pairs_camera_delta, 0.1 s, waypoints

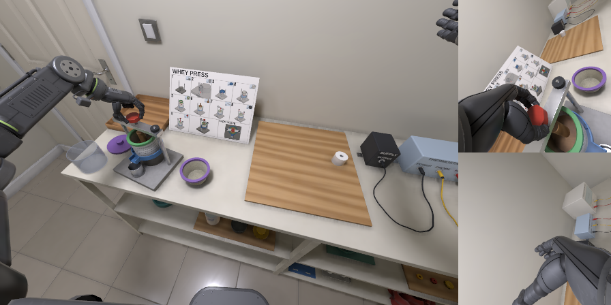R 335 -247 281, -24 -73 64, 92 4 40, 81, tips 13 -10 103, 18 89 104, 3 90 105, -11 90 102, -24 88 86. L -333 -120 622, 1 66 75, -81 44 -38, 35, tips 16 -18 104, 20 -64 105, 4 -66 105, -9 -36 47, -18 -35 43. Base. Camera 1493, 0 -66 -75

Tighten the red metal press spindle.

R: position x=-1 y=+0 z=+0 | L: position x=-2 y=-2 z=+1 rotation rx=+0.0 ry=+0.0 rz=+0.3 grip=-14 thumb thumb_x=-6 thumb_y=-11 thumb_z=-2 index index_x=+0 index_y=+4 index_z=+0 middle middle_x=+1 middle_y=+6 middle_z=-1 ring ring_x=+1 ring_y=+1 ring_z=+0 little little_x=+0 little_y=+0 little_z=+0 | base forward=+0 left=+0 turn_left=+0.0
